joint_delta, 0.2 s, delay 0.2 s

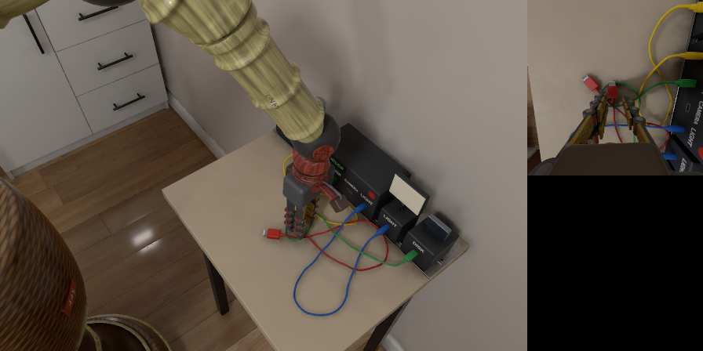R joints -15 45 29 75 3 31 -117, 641 173 45, -1 3 -100, 77 63 1, 30. Torso joints 330. Camera 541 -319 828, 2 63 -78, 100 -5 -1

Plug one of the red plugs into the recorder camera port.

R499508505498500490486500
